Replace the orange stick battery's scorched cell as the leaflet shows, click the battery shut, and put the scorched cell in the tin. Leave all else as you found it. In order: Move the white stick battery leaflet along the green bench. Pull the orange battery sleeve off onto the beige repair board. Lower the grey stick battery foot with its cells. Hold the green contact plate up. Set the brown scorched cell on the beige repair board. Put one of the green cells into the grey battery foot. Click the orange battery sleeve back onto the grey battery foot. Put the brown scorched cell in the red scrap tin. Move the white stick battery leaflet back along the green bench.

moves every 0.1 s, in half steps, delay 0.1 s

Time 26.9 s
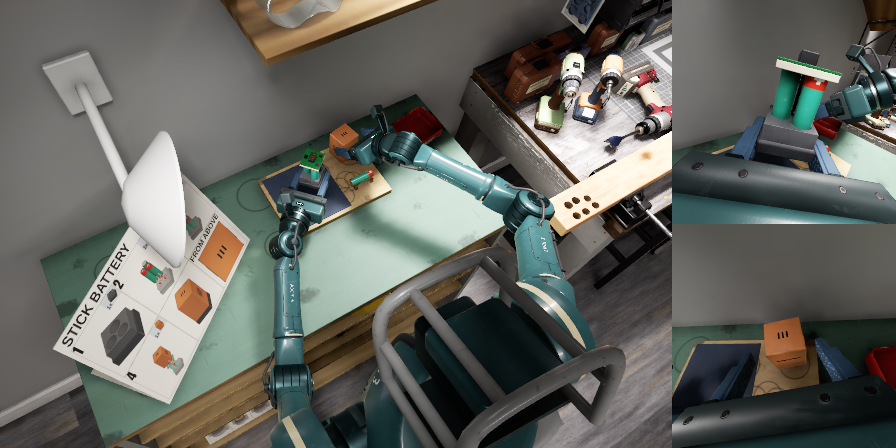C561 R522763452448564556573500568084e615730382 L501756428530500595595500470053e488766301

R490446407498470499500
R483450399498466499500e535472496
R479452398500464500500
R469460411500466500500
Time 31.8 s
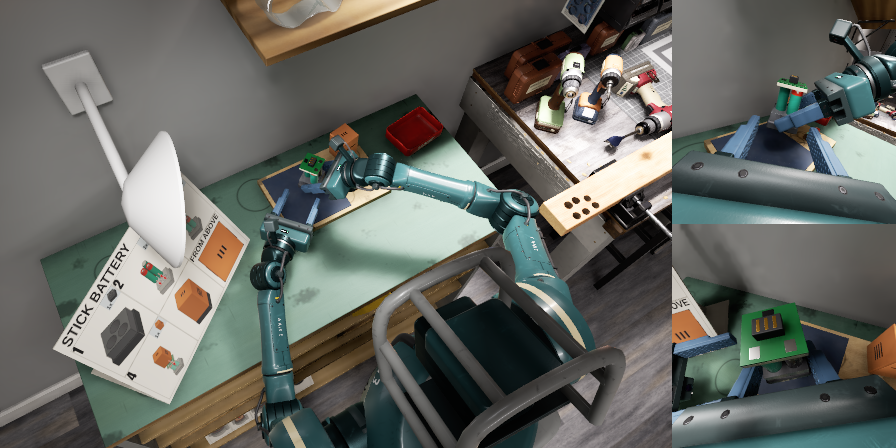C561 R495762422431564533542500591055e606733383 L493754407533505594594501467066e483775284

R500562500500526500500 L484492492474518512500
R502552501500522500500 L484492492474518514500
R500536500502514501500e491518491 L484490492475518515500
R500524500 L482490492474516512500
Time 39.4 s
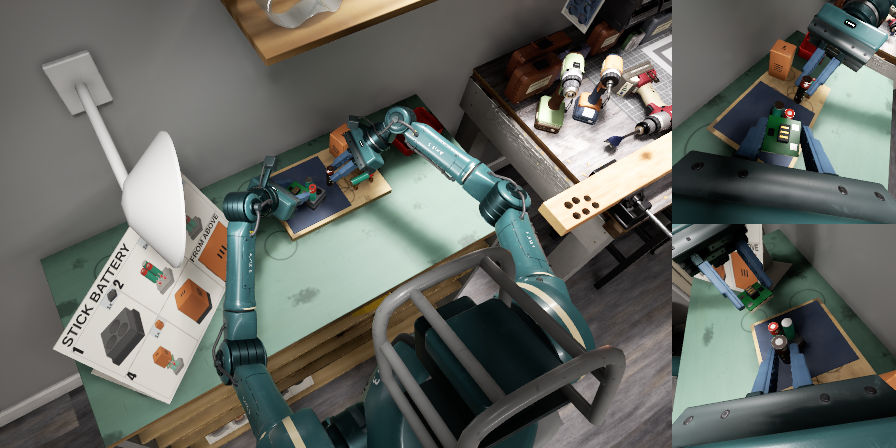C561 R509761425428564473469505595017e600727386 L491754412548564560579500438046e464749309

R512502499447556476500
R513500500440568472500
R516502499435572470500
R515502496433574469500
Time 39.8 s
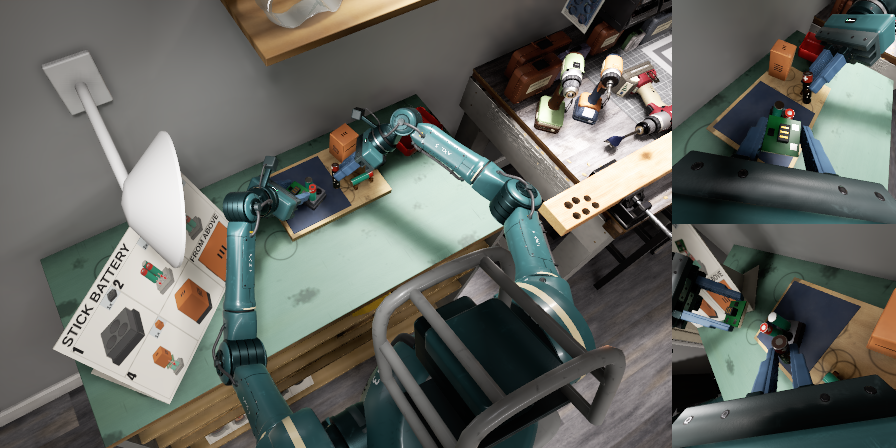C561 R513761425430568478517546587017e605726386 L491754412548564560579500438046e464749309

R515504496431574468500
R517506497431576468500
R515508496431576468500
R516512494432576466500
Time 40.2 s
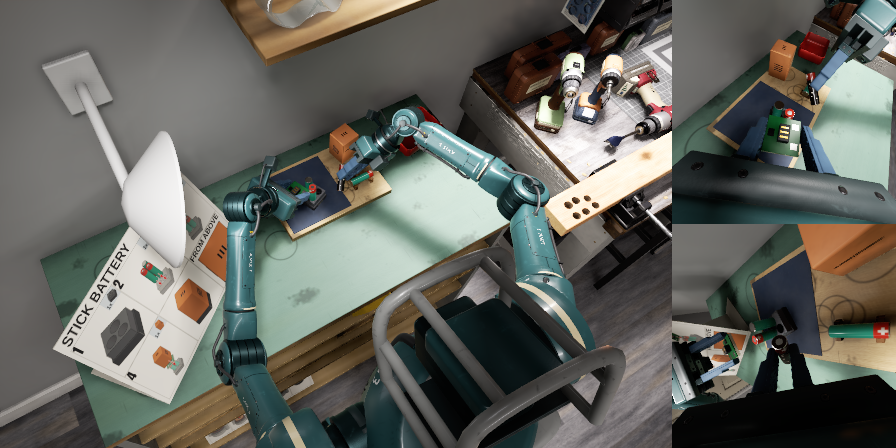C561 R516762424436574479568567531017e608722386 L491754412548564560579500438046e464749309

R519516493432576466500
R517520492431576468500
R514518493433574469500
R510516493435570470500
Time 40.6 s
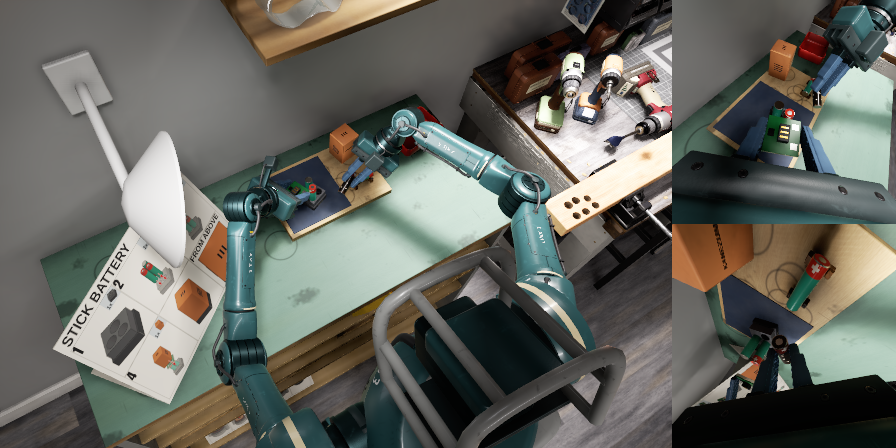C561 R520766423442578474578543455017e608720387 L491754412548564560579500438046e464749309

R507516494444562474500
R505514494455550479500
R500524491471532487500
R492534490485516493500
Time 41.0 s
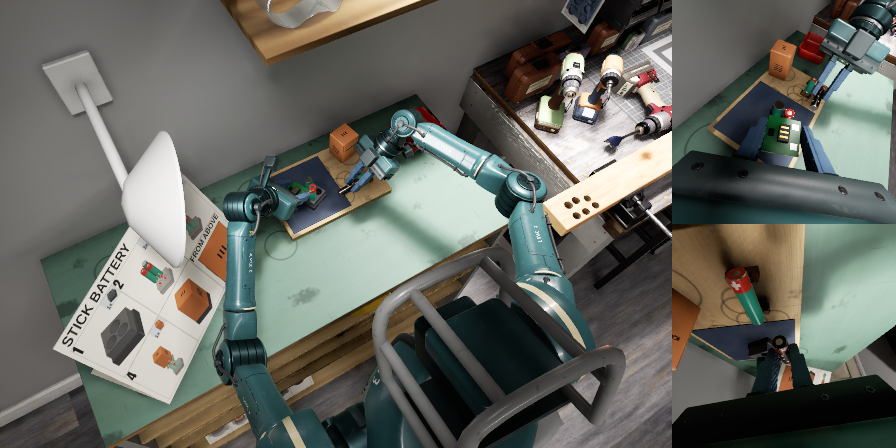C561 R521770421445577468555505416017e606720387 L490754412548564560579500438046e464749309

R485540489495506497500
R482540487
R488534492
R496522498
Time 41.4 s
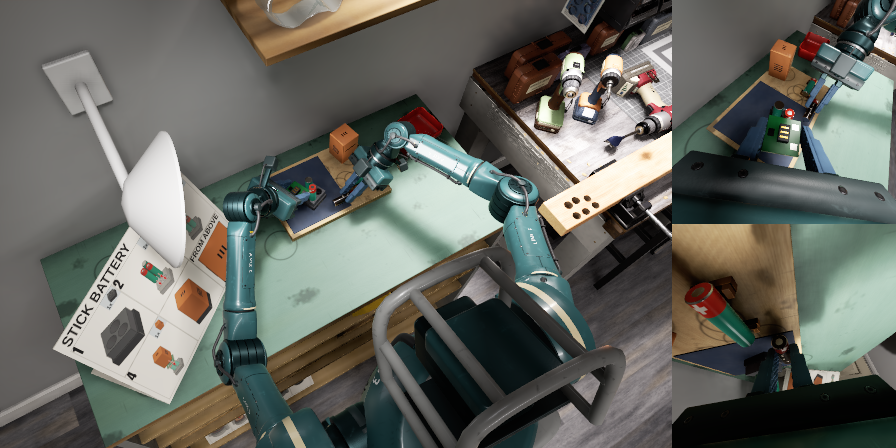C561 R518778418445577467551500414017e603724386 L490754412548564560579500438046e464749309

R500510500
hold
R500500500
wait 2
R500500500500502500517
hold
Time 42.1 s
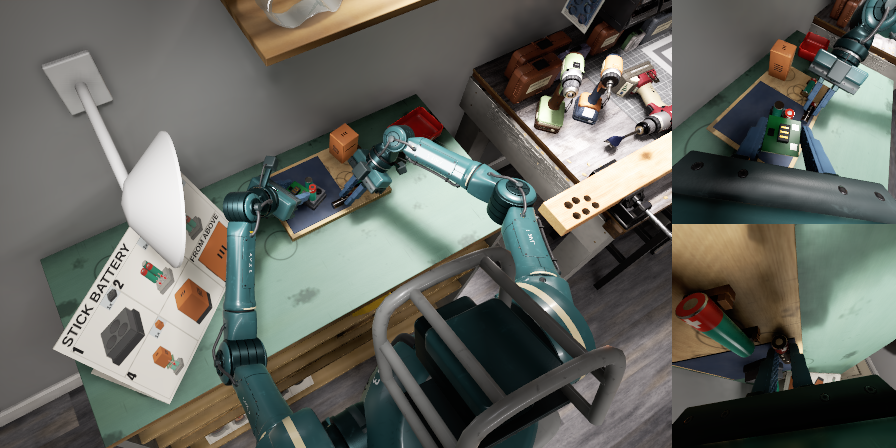C561 R518780419445577468551500414017e603725386 L490754412548564560579500438046e464749309

hold
hold
hold
hold
R500488500
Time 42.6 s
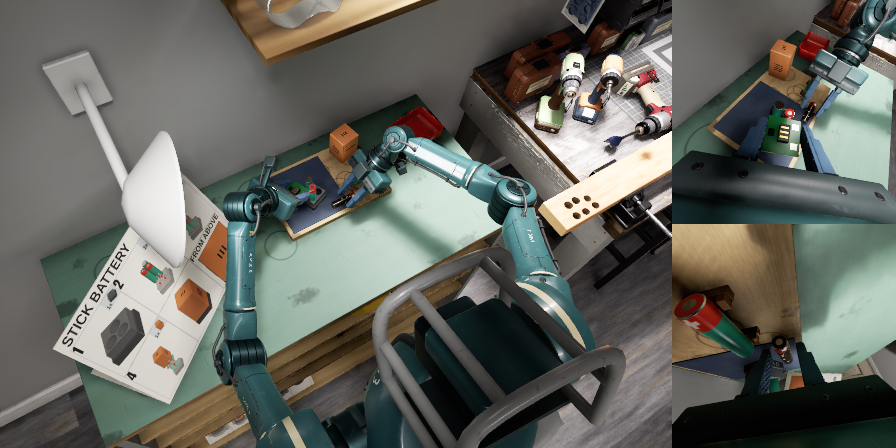C561 R518780419444577468550500413034e603725386 L490754412548564560579500438046e464749309

R500468500
R502450501
R505440504
R518448517504500502497
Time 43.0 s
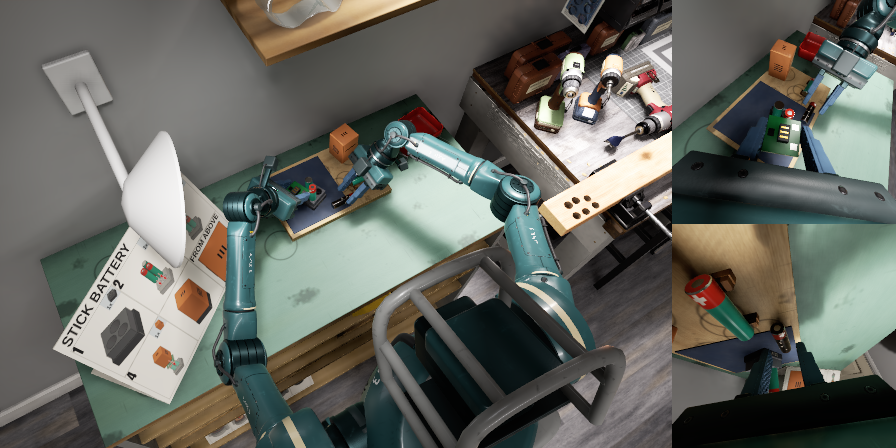C561 R518774419444577468550500413034e604722387 L490754412548564560579500438046e464749309

R539468536510500507497
R555488552515500509500
R563500560519500511500
R557508553517500510500
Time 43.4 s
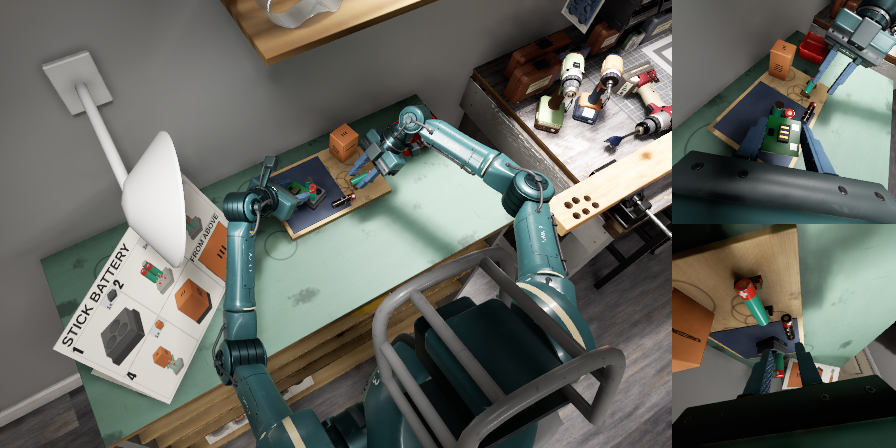C561 R526766426441576474550508414031e610719387 L491754412548564560579500438046e464749309

R547508542512500508500
R529504527509500504500
hold
hold
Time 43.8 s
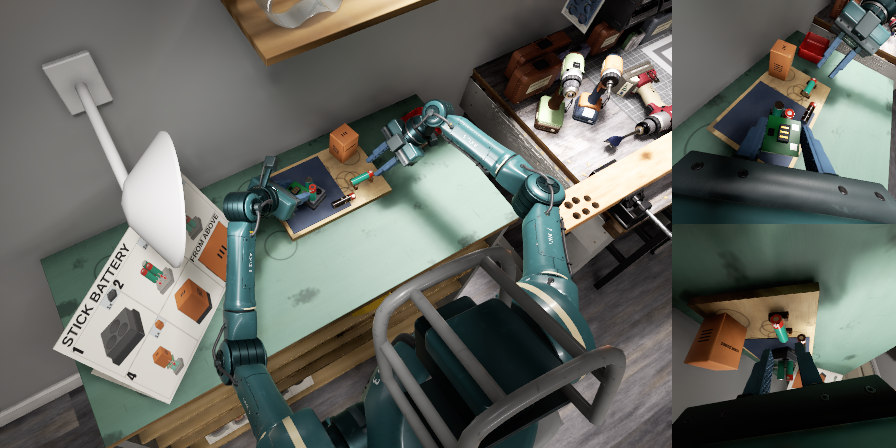C561 R536767435437575481549520415031e615720385 L491754412548564560579500438046e464749309

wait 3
R500500500
hold
hold
R490514498
R479528497
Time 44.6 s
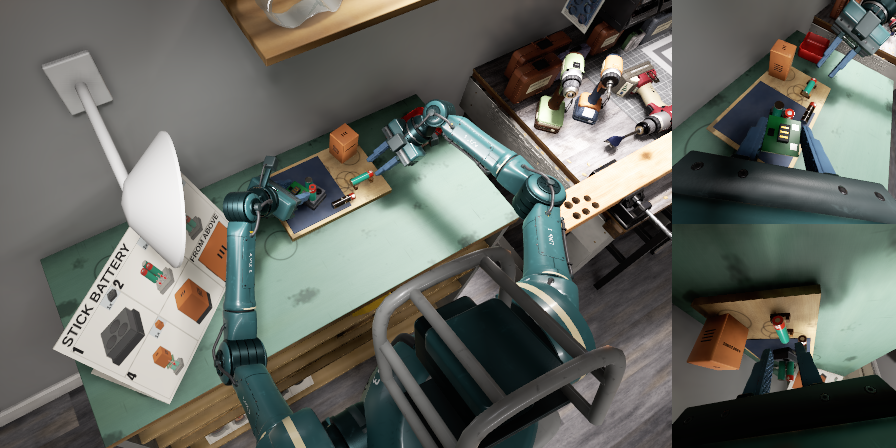C561 R536768436437575482549521415031e615720385 L490754412548564560579500438046e464749309

R477536498
R478534499499500502500
R484528497
R491522500
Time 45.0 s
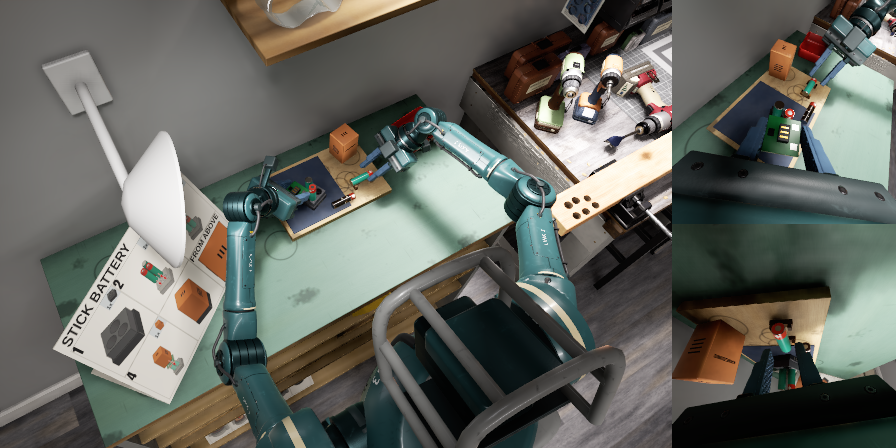C561 R531774435436575481549520415031e611723386 L490754412548564560579500438046e464749309

R495518502
R495518502
hold
R500504500
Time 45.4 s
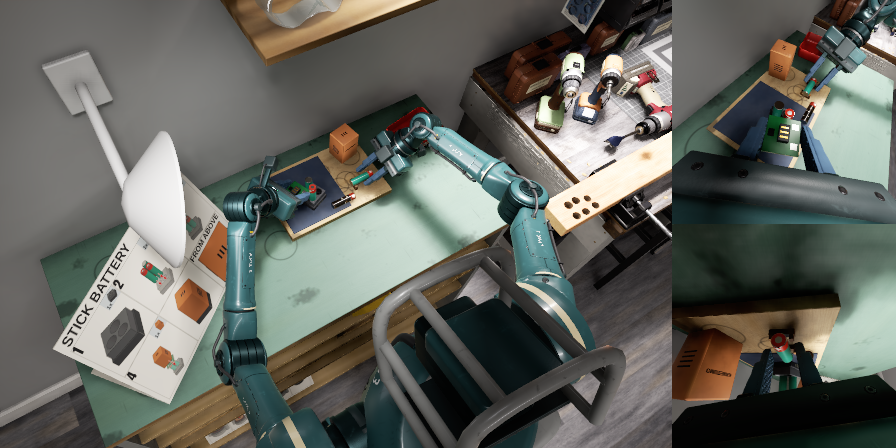C561 R530779435436575481549521415031e608725385 L490754412548564560579500438046e464749309

hold
R500500500500500500469
hold
hold
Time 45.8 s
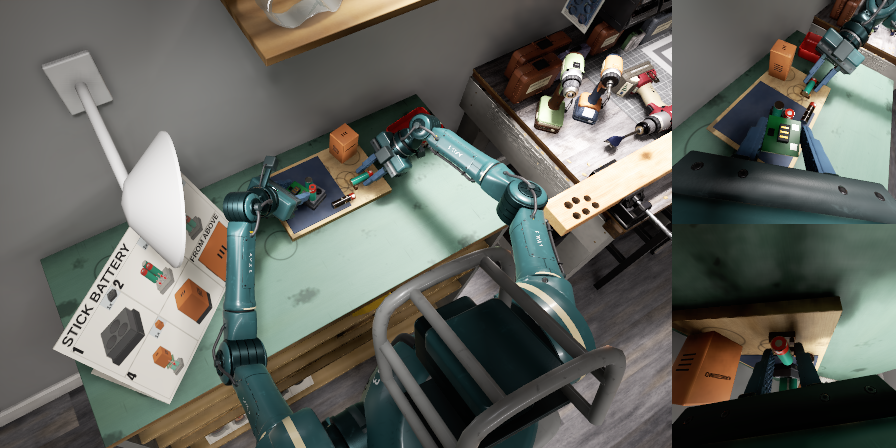C561 R530779435436575481549521415024e608726385 L490754412548564560579500438046e464749309

hold
hold
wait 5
R500480500
R500460500
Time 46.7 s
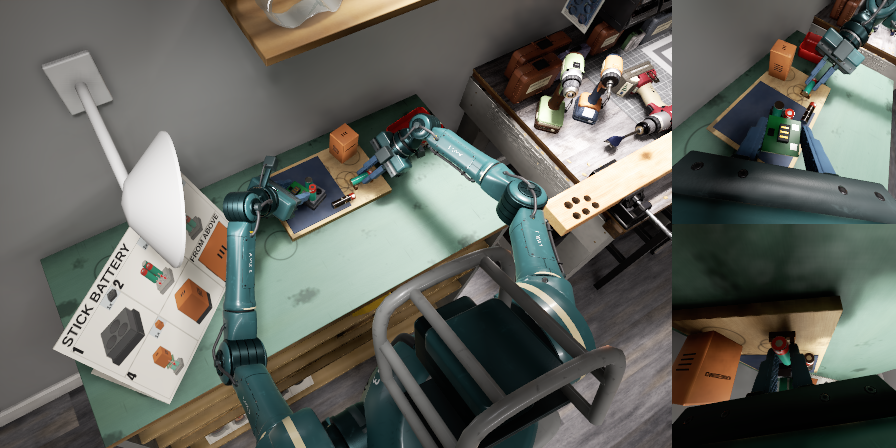C561 R530779435436575481549521415017e608726385 L490754412548564560579500438046e464749309

R499456497506494501500
R497464497512488503500
R495476496523476508500
R494482495536462512500
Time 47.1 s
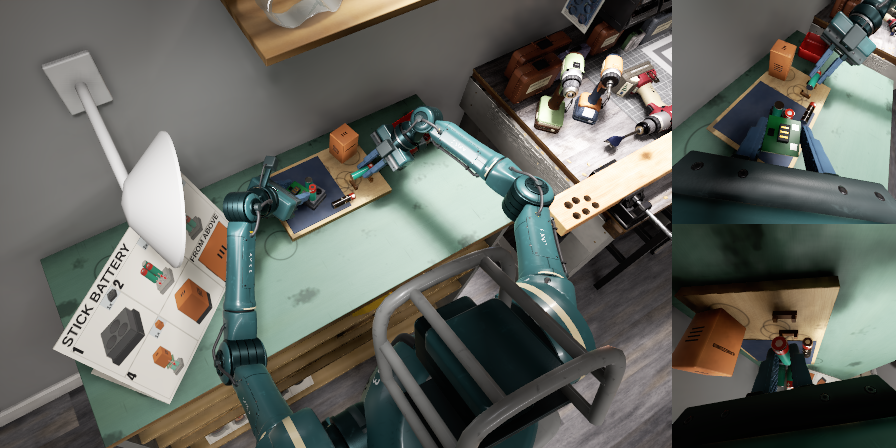C561 R529771435436575482552525418017e611722386 L490754412548564560579500438046e464749309

R493484492547450517500
R491480491557440520500
R488480488562434522500
R487480485564432523500
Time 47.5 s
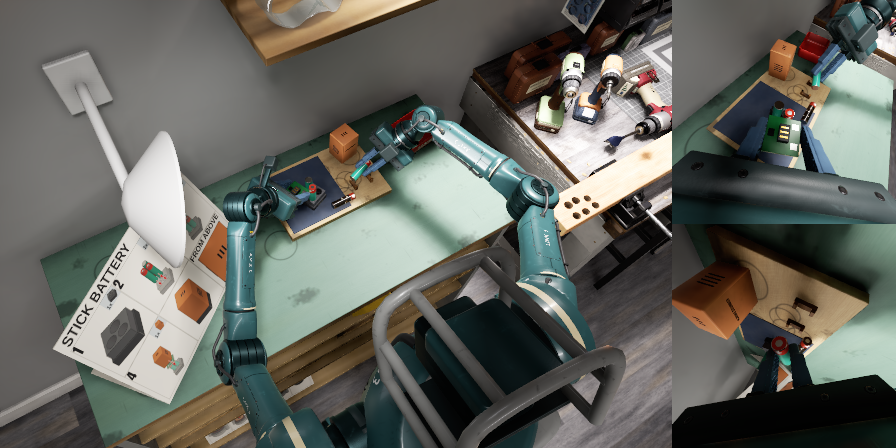C561 R528767433433572483571555456017e613723385 L491754412548564560579500438046e464749309

R487482485567430522500
R487486485569430523500
R484488482566430524500
R481490478566430524500
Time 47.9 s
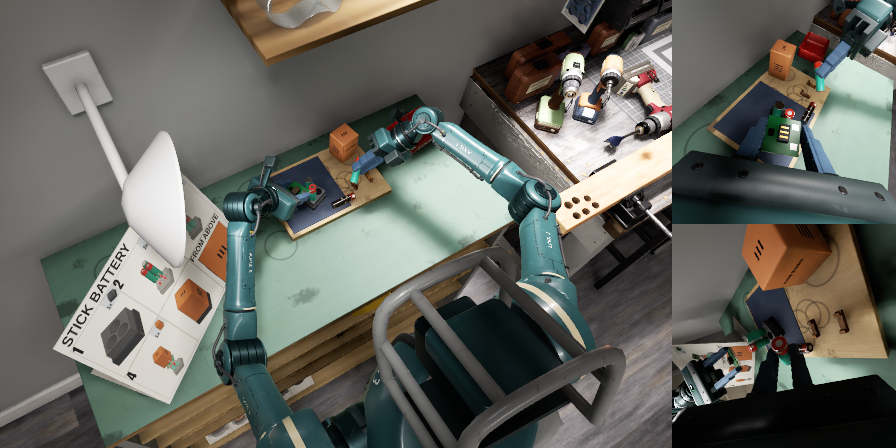C561 R525763430429569482563572528017e614725384 L490754412548564560579500438046e464749309

R480494477567430522500
R481496476567430522500
R481498476564432523500
R481500476562434522500
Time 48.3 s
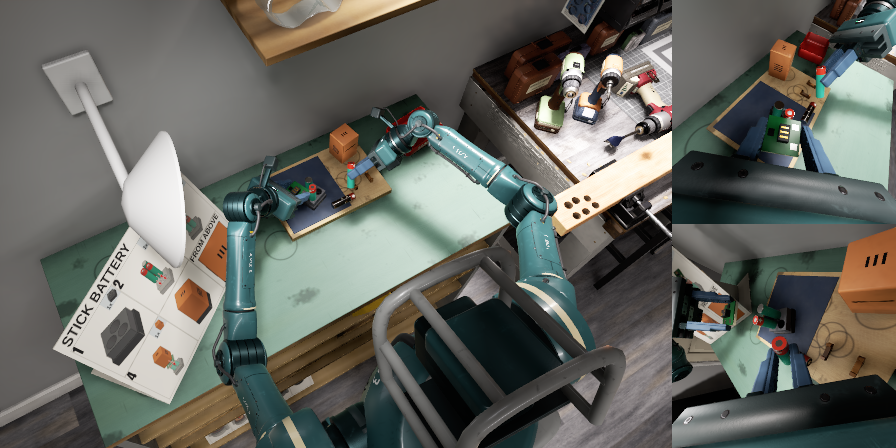C561 R520761425428565478520551584017e613728384 L490754412548564560579500438046e464749309

R483500479555442519500
R486500483546452515500
R490500489533466511500
R494500493523478508500
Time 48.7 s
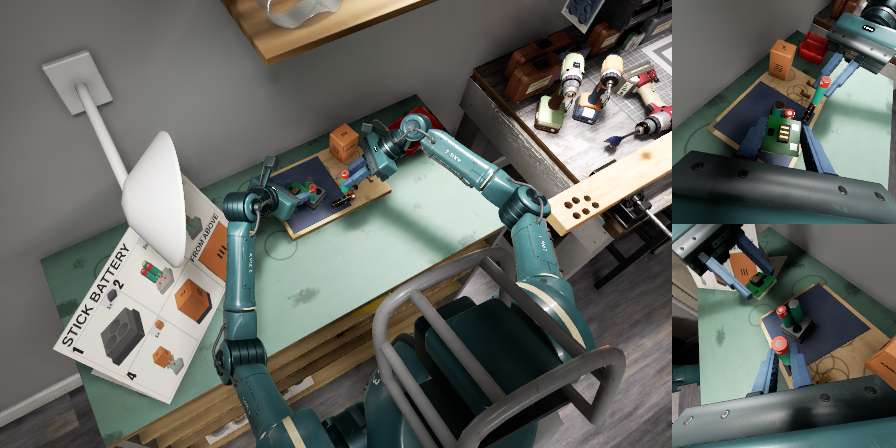C561 R517761420429565473474511596017e611730384 L490754412548564560579500438046e464749309

R497500497511488505500
hold
hold
hold
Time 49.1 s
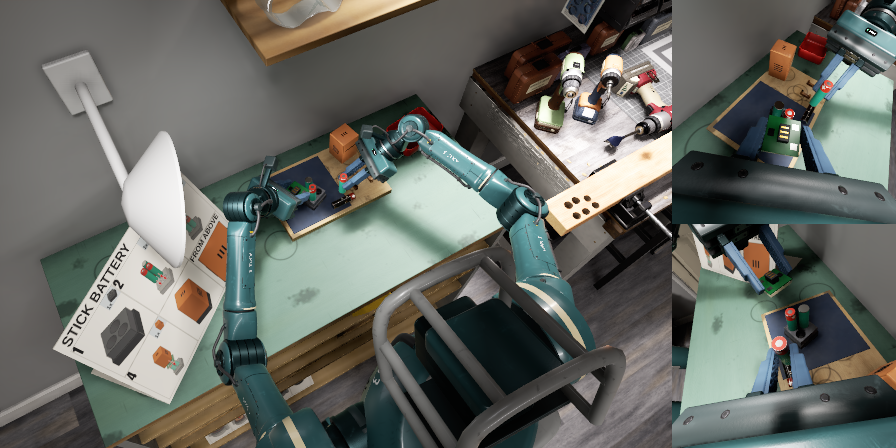C561 R516761419429565472463500593017e610730384 L490754412548564560579500438046e464749309

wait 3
R481504509497500512500
R461508517492500523500
R451512519490500526500
R452514517490502526500
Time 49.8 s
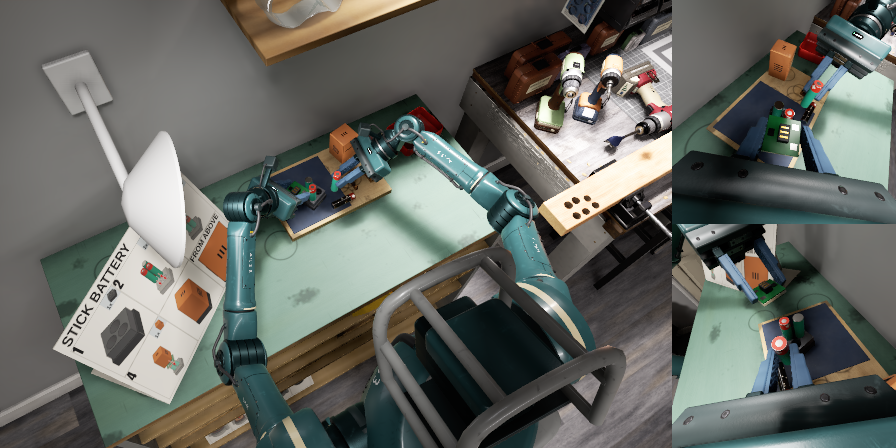C561 R510763422422555469463500593017e605732383 L490754412547564560579500438046e464749309

R460514506491502524500
R471512495493502521500
R486506496
hold
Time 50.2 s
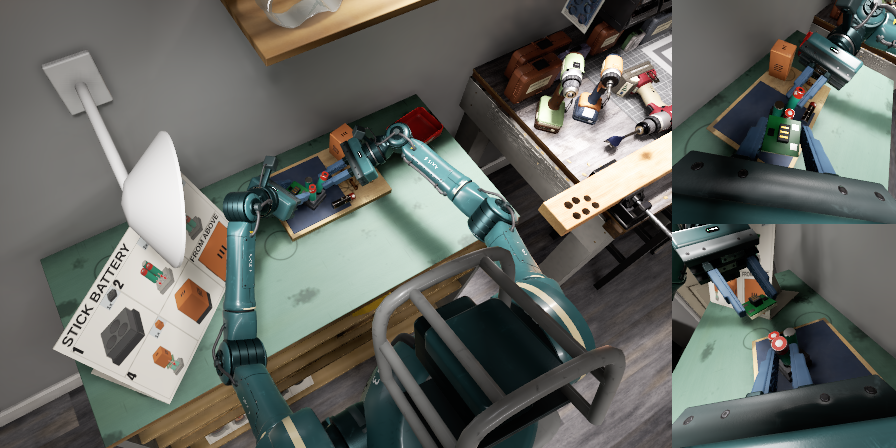C561 R502765422414540467464500593017e596738382 L490754412548564560579500438046e464749309

hold
hold
R500502500
R500508500499498502500
R500510500
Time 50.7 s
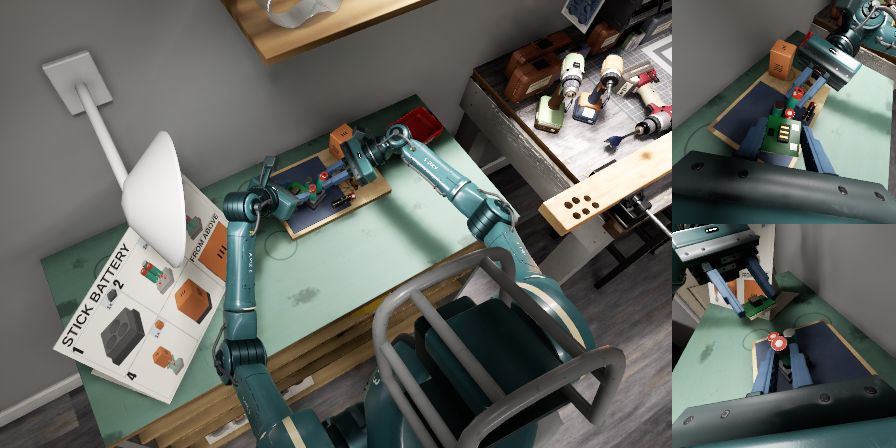C561 R502766422414539467464500593017e596738381 L491754412548564560579500438046e464749309

R500508500
R502506501
hold
R504502502
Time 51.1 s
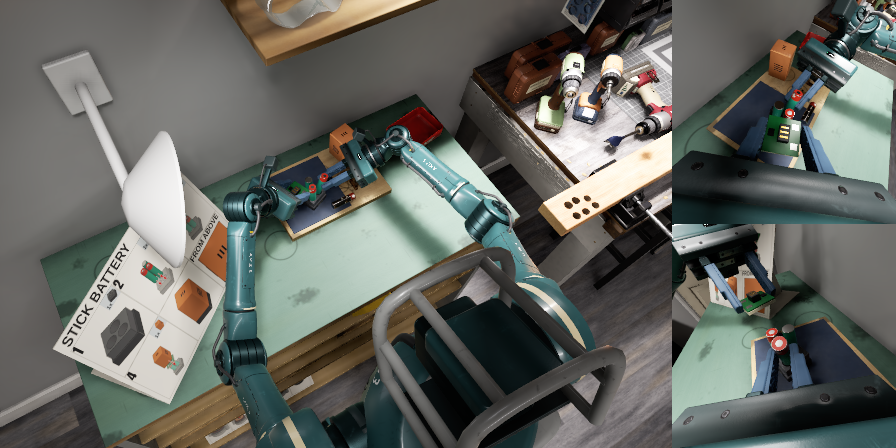C561 R503767423414539467464500593017e594738381 L491754412548564560579500438046e464749309

R505504503
R504504502503500495500
R498504499506500487500
R495504497507500481500
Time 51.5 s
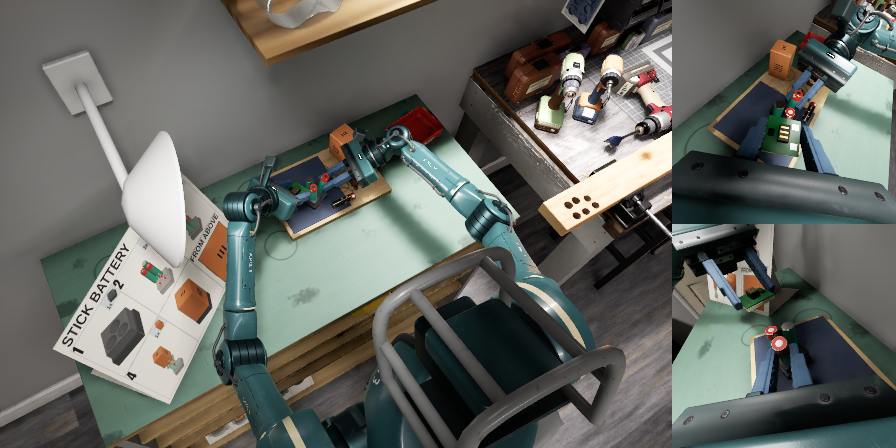C561 R503768423415542467464500593017e595738381 L491754412548564560579500438046e464749309

R493504497507500479500
R492504498509500480500
R492506498508500482500
R495508497506500483500
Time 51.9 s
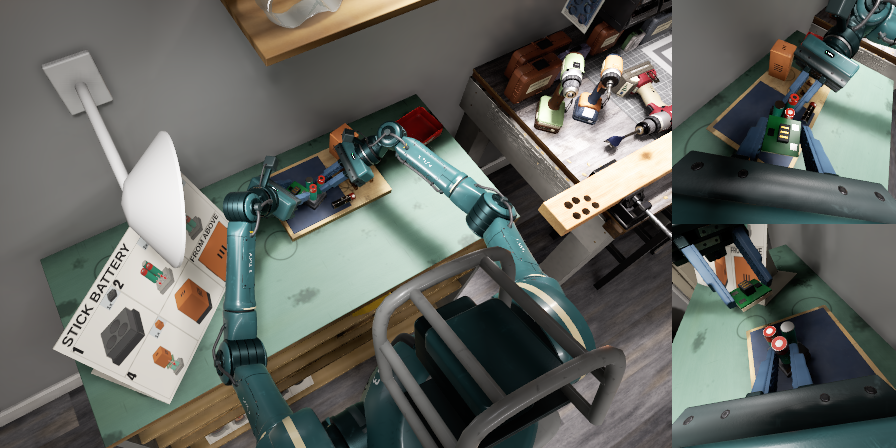C561 R502769422423556470463500593017e594735383 L491754412548564560579500438046e464749309

R496508498503500488500
R498508499503500495500
R500506500
hold
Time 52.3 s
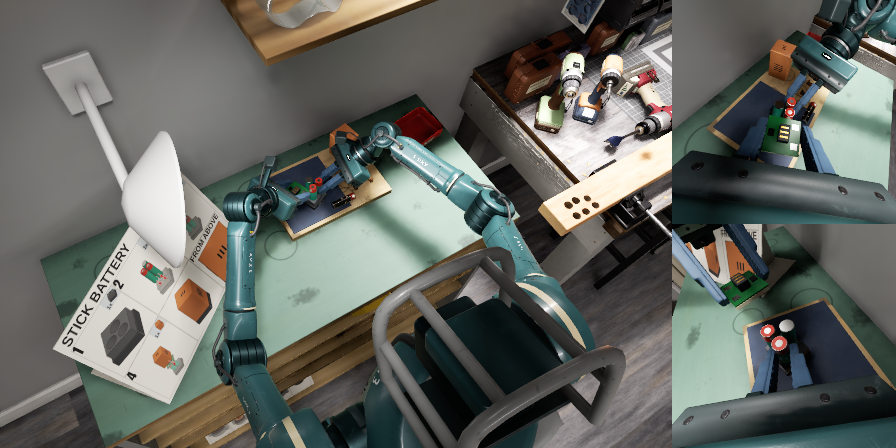C561 R501771422427562472463500593017e593733384 L490754412548564560579500438046e464749309

hold
R500502500500500500513
hold
hold
hold
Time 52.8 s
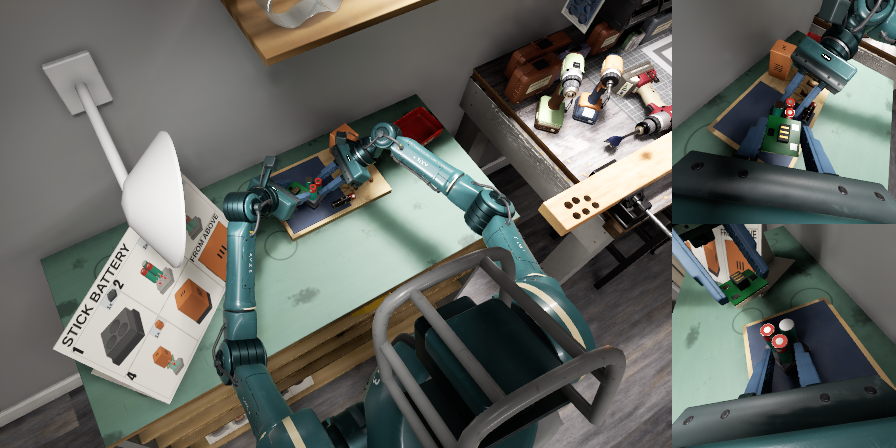C561 R501771422427562472463500593030e593733384 L490754412548564560579500438046e464749309

R503496499
R515484505499500497500
R532474513500502496540
R538468518502504496540
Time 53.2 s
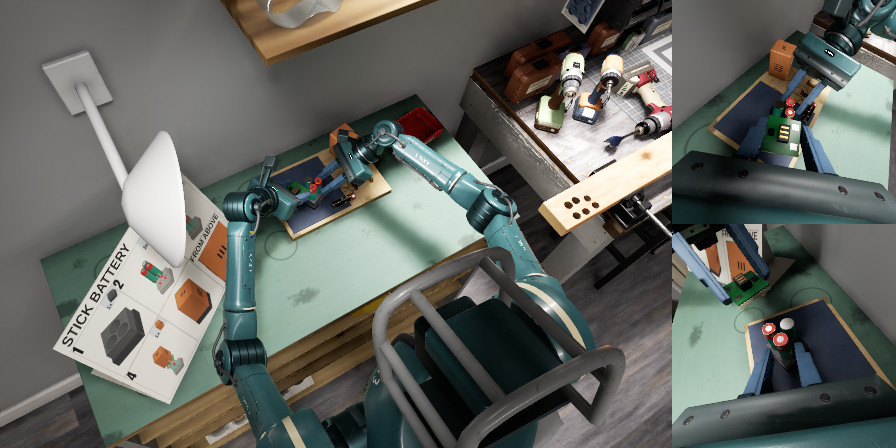C561 R503769423428563472464500593030e594732384 L490754412548564560579500438046e464749309

R537468520501510498540
R530472525501526498540
R525478531500542500540 L503500503
R526478539499554502540 L513502519
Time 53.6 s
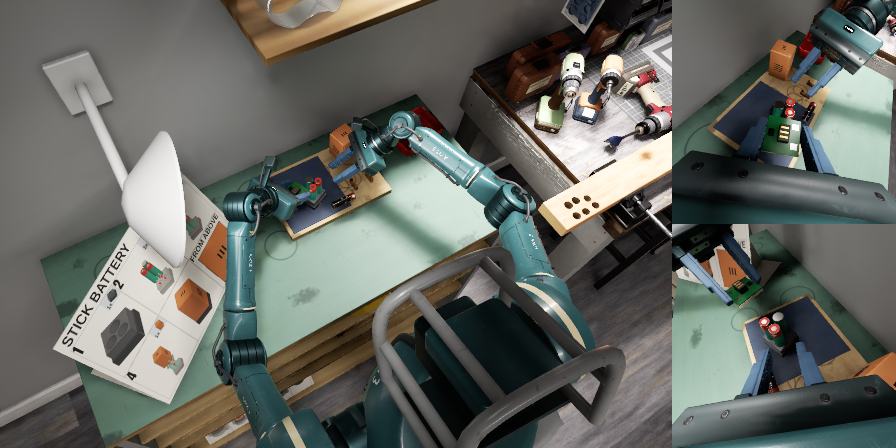C561 R511763428426565483478500598039e603729385 L490754412548564560579500438046e464749309

R529478542499558502540e564482495 L525504536500502500500
R531478543500560500532 L531506543
R532476546500560500500 L531508538
R530478545499560502500 L523510531
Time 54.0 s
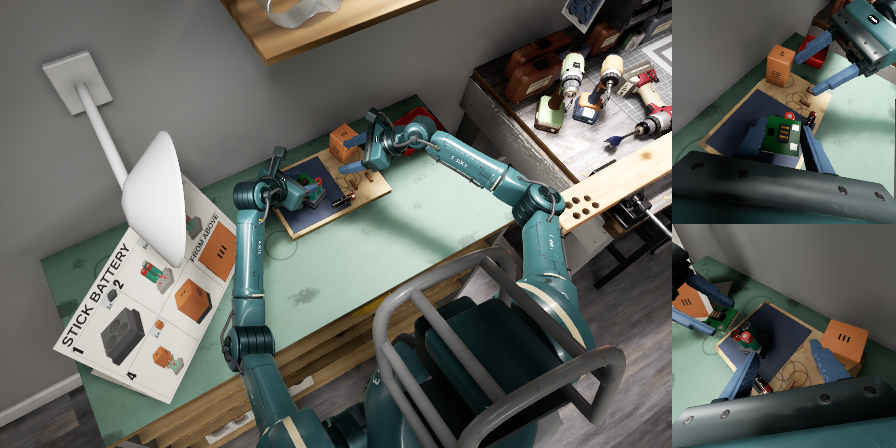C561 R517758437426565517522500598075e617726383 L496755419548564559578499437046e468745315

R528484544499560502500 L516512523500500500500
R524496544500556500500 L508516510
R517506543500552500500 L503516503
R508508535500540500500 L500512500
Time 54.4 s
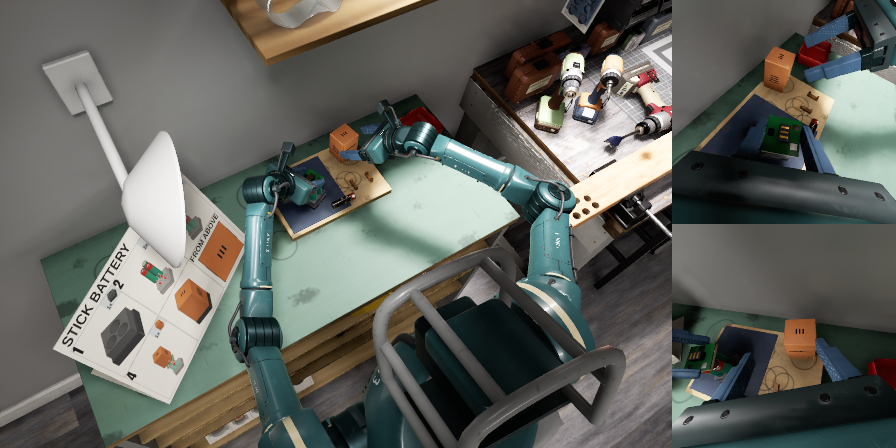C561 R523756447440565547561500579084e621722383 L499758423548564559578500437046e472742318

R504508524500528500500
R503504512500516500500
hold
hold
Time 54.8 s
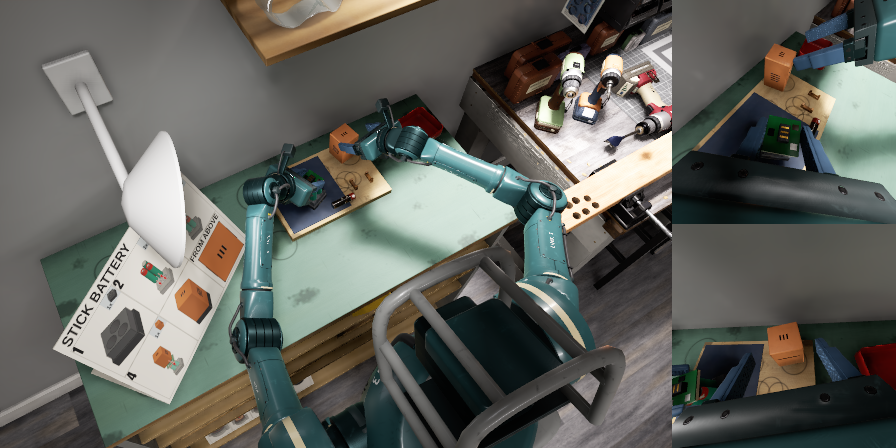C561 R524757452449565557574500567084e617724384 L499759423548564559578500437046e472743318

hold
L500504500
L500508500
L498512499
L498512499
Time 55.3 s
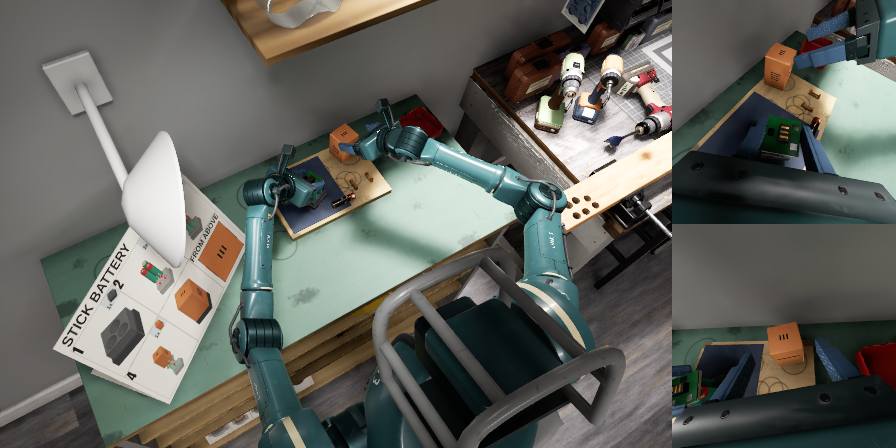C561 R524757452449565557574500567084e617724384 L499760423548564559578500437046e472743318

hold
R499502502
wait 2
L498504499
L498496499
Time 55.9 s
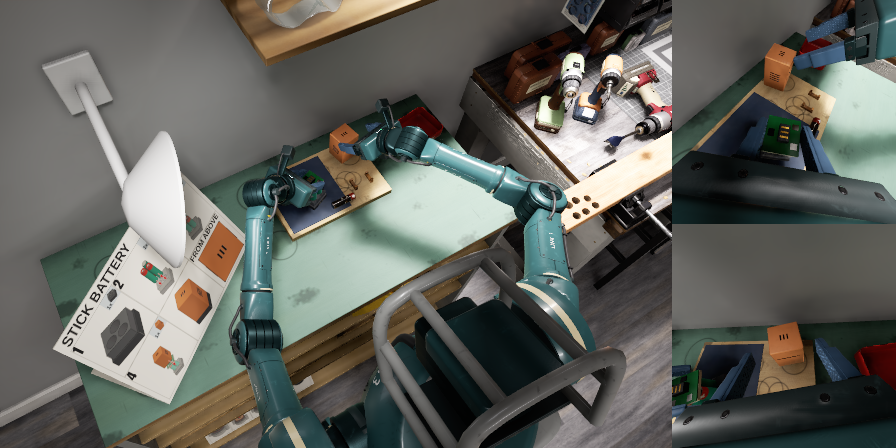C561 R524757452449565557574500567084e617724384 L499760423549564560578500437046e472743317

L500496500
hold
hold
hold
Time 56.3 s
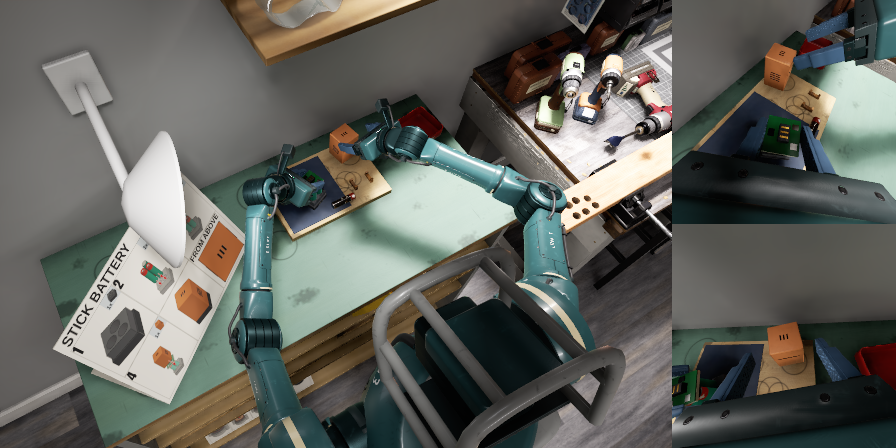C561 R524757452449565557574500567084e617724384 L499759423548565559578499437046e472743318

hold
L500504500
L500508500
L500510500e512508499
L501510498e509508500
hold
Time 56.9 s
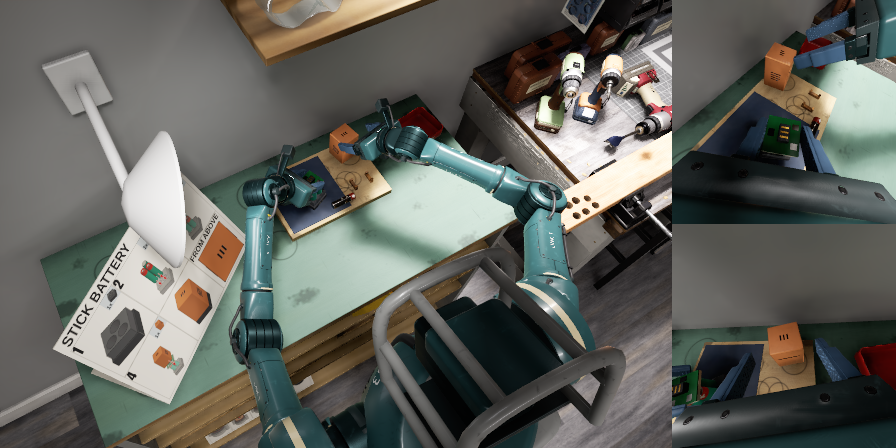C561 R524757452449565557574500567084e617724384 L499760423549564560578500437046e473744317

L500512500497498501500
hold
hold
L500502500
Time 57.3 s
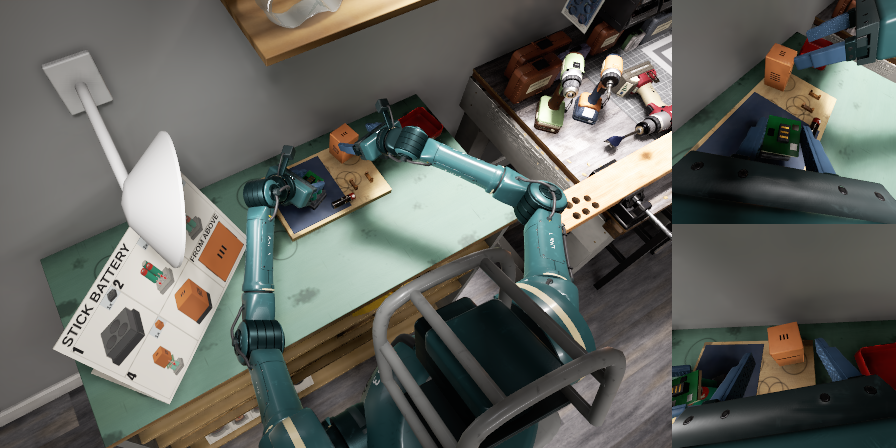C561 R524757452449565557574500567084e617724384 L499760423548564560578500438046e473744317

L498496499
L498494499
hold
hold
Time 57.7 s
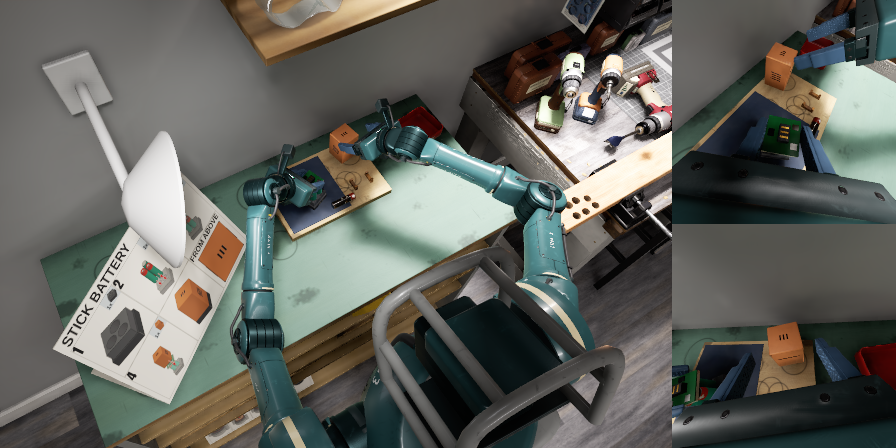C561 R524757452449565557574500567084e617724384 L499759423548565560578499438046e473744318

hold
hold
L500506500
L500510500500502500500
L501512498
